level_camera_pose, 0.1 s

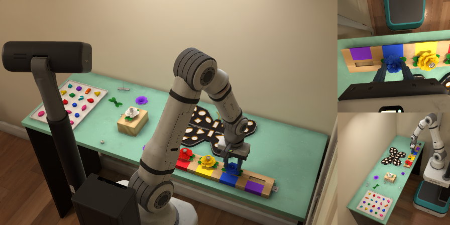R 180 1209 1051, 1 100 0, -90 1 43, 40. Base. Camera 1267, -4 66 75, 100 5 0
R545802513501600500410501543040 B500500500

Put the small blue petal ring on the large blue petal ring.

R545802513501600500410501543055
